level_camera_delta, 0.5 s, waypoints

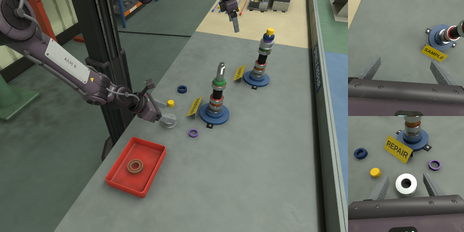R -33 596 610, 70 64 32, 41 0 -91, 75. L 273 455 1053, 34 94 1, 2 0 -100, 110. Base. Camera 1477, -1 71 70, 100 1 0

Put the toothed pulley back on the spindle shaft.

R494506500500500500500 L500500500500500501500 B500500500
